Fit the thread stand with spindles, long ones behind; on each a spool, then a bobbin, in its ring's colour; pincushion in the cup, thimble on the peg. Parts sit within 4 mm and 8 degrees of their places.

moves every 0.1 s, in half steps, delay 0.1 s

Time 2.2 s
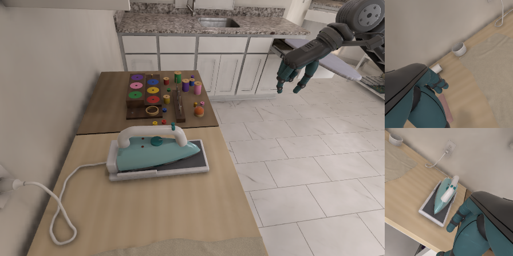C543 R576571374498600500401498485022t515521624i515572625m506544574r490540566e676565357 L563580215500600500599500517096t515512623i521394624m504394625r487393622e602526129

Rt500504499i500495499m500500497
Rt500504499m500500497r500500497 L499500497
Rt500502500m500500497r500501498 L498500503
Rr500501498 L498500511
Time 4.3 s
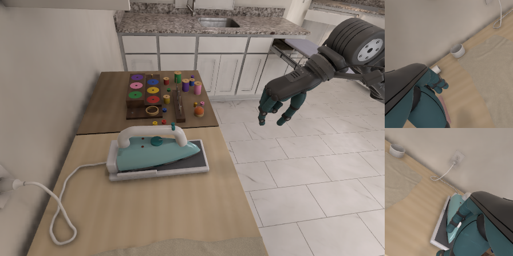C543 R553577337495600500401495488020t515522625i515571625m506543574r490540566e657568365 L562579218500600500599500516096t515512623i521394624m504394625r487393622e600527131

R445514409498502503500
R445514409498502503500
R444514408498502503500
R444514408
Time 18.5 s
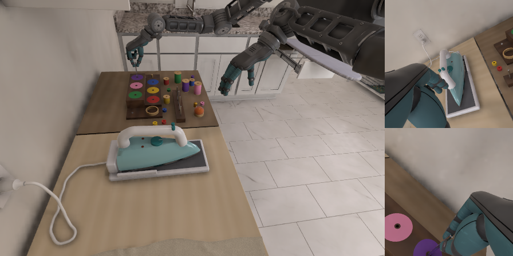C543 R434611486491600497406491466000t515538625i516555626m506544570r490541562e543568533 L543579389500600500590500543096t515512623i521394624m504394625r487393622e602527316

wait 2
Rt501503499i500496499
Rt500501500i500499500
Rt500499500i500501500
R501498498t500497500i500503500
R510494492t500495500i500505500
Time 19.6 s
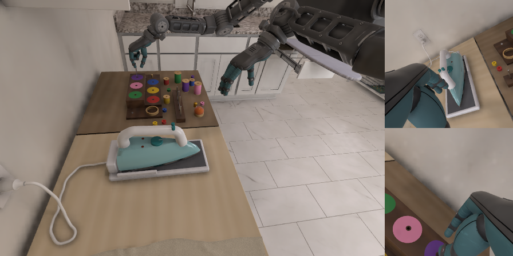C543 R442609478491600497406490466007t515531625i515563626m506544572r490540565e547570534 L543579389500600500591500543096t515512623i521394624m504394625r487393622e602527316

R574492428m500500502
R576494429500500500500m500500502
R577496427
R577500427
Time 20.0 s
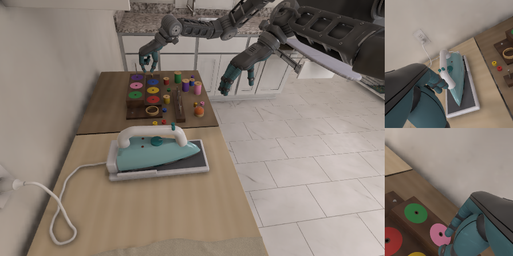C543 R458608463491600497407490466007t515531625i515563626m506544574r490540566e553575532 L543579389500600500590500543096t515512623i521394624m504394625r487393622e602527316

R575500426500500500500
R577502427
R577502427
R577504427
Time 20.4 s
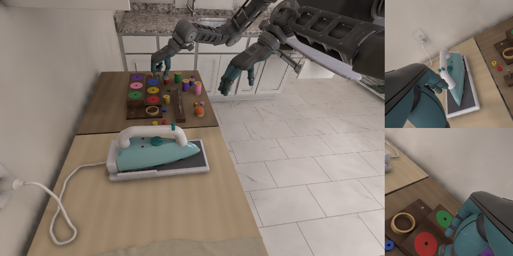C543 R474608447490599497407490466007t515531625i515563626m506544574r490540566e558581526 L543579389500600500590500543096t515512623i521394624m504394625r487393622e602527316

R575504426
R573508429
R566508437
R549508453
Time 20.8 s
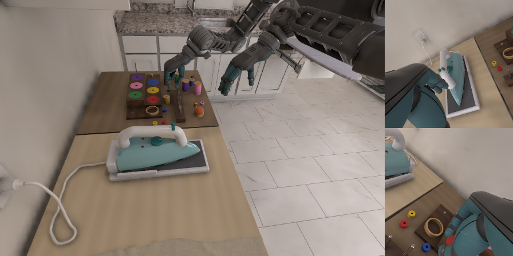C543 R490610432490599497407490466007t515531625i515563626m506544574r490540566e564586518 L543579389500600500590500543096t515512623i521394624m504394625r487393622e602527316

R533506468
R518506483
R508508491
R502506497
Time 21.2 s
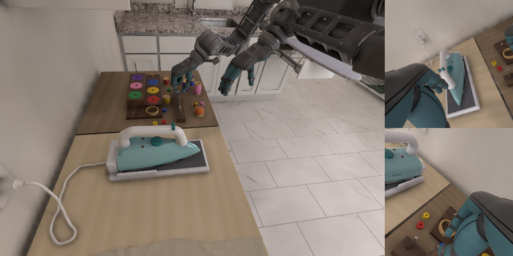C543 R494611427490599497407490466007t515531625i515563626m506544574r490540566e566588515 L543579389500600500591500543096t515512623i521394624m504394625r487393622e602527316

hold
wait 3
R499506502502500501500
R498514503
R499522502
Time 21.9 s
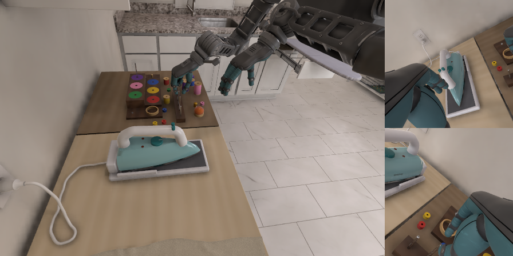C543 R494612428490599498407490466007t515531625i515563626m506544574r490540566e566588515 L543579389500600500590500543096t515512623i521394624m504394625r487393622e602527316

R500526500499500502500
R500528500
R502528501
R500522500
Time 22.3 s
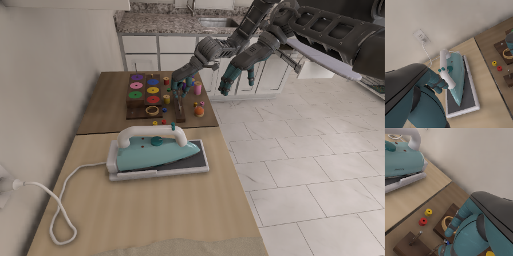C543 R494618428489599497407489466007t515531625i515563626m506544574r490540566e568588515 L543579389500600500590500543096t515512623i521394624m504394625r487393622e602527316

R500516500
R500508500
hold
hold
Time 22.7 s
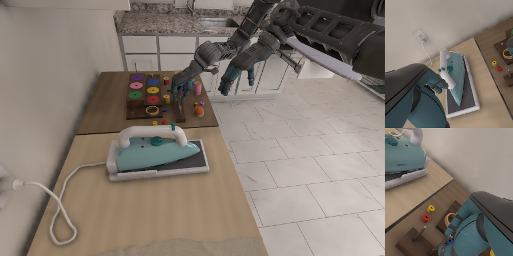C543 R494621428489599497407489466007t515531625i515563626m506544574r490540566e568588516 L543579389500600500590500543096t515512623i521394624m504394625r487393622e602527316

Rt500506500i501493500
R501500498500502500500
Rt500506500i501492500
R500500500500500500500t500506500i501493499
Rt500505500i501494499
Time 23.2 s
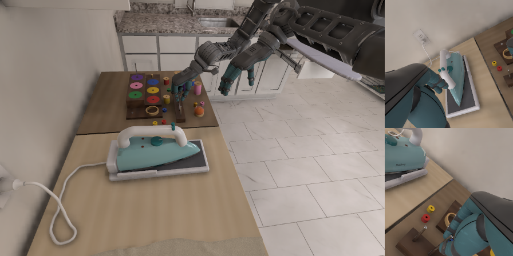C543 R494621427489599497406489466000t515537625i516556627m506544574r490540566e568588515 L543579389500600500590500543096t515512623i521394624m504394625r487393622e602527316

Rt500503499
Rt501504498i501493498m500500498r500500498
Rm500500497r500500497
Ri501494498m500500497
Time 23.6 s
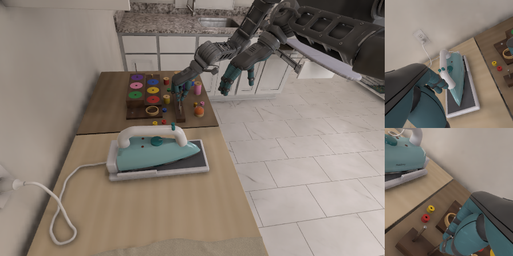C543 R494620428489599497407489466000t515537625i517554626m506544573r490540565e568588515 L543579389500600500591500543096t515512623i521394624m504394625r487393622e602527316

R500498500i500496498m500500498r500501498
R500486500
R500470500
R497454501e481494500
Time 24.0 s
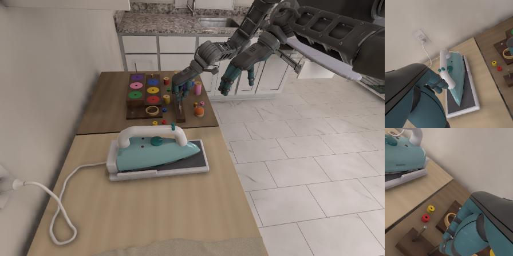C543 R494619428489599497407489466000t515537625i516554626m506544570r490541562e568588515 L543579389500600500591500543096t515512623i521394624m504394625r487393622e602527316

R492446502
R472452509
R446464516501498498500
R421474523
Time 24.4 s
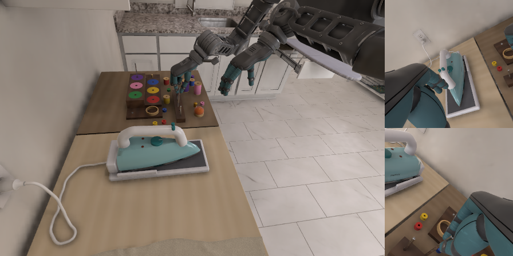C543 R490609429489599497407489466000t515537625i516554626m506544570r490541562e562586515 L543579389500600500591500543096t515512623i521394624m504394625r487393622e602527316

R405480527500500500500
R401486529
R399490528
R399492528
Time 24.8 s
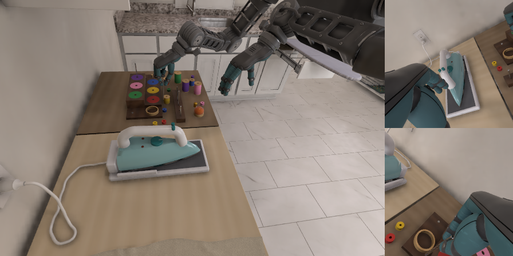C543 R471605435490599498407490466000t515537625i516554626m506544570r490541562e551582513 L543579389500600500590500543096t515512623i521394624m504394625r487393622e602527316

R401496529
R405498527
R413502525
R433504518
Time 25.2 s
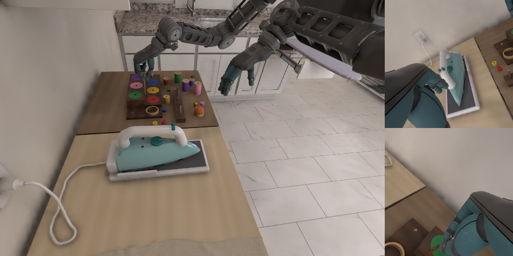C543 R450604441490599498407490466000t515537625i516554626m506544570r490541562e542576510 L543579389500600500590500543096t515512623i521394624m504394625r487393622e602527316

R457506514
R477506507
R489506503
R496504500
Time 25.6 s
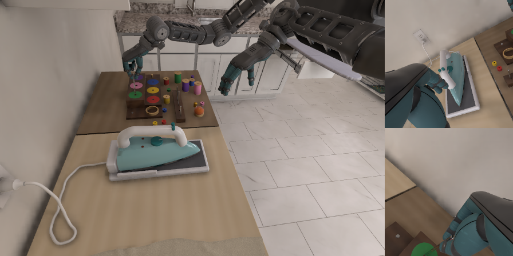C543 R441605444490599498407490466000t515537625i516554626m506544570r490541562e539574509 L543579389500600500591500543096t515512623i521394624m504394625r487393622e602527316

hold
hold
hold
hold
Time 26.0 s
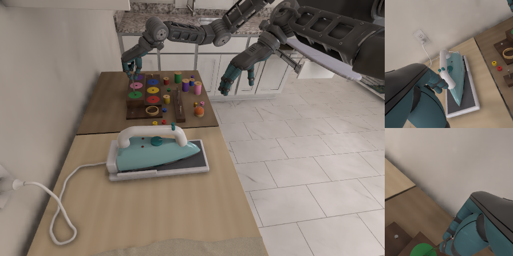C543 R441606443490599498407490466000t515537625i516554626m506544570r490541562e539574509 L543579389500600500591500543096t515512623i521394624m504394625r487393622e602527316

R502502501
R502506504
R502508504
R502508504
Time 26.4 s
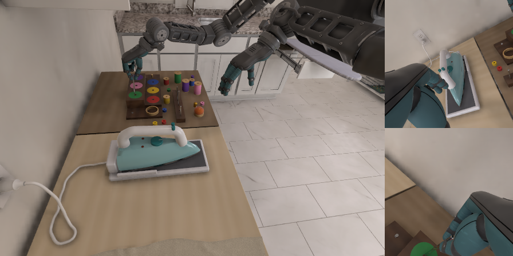C543 R441607444490599498407489466000t515537625i516554626m506544570r490541562e540574509 L543579389500600500590500543096t515512623i521394624m504394625r487393622e602527316

hold
R501504503
R502506501
R500506500
